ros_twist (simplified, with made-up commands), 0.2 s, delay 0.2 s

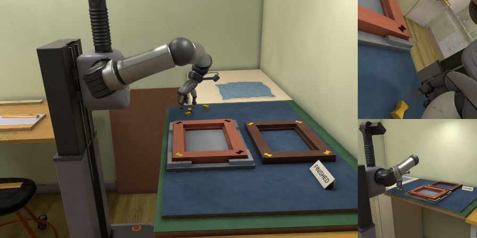R 357 44 49, 0 0 -100, -84 -55 0, 27, tips 12 12 104, 13 66 106, 5 37 62, -8 33 56. Base. Camera 338 -1190 493, -1 93 -37, 100 0 -4

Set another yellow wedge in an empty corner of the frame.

twist: {linear: {x: -0.003, y: -0.001, z: -0.049}, angular: {x: -0.03, y: 0.04, z: 0.01}}
gripper: {position: 0.018}
thumb: {thumb_x: 0.000, thumb_y: 0.007, thumb_z: 0.000}
index: {index_x: 0.000, index_y: -0.015, index_z: -0.005}
middle: {middle_x: 0.000, middle_y: 0.000, middle_z: 0.000}
ring: {ring_x: 0.000, ring_y: 0.000, ring_z: 0.000}
cmd_vel: {linear: {x: 0.000, y: 0.000}, angular: {z: 0.00}}
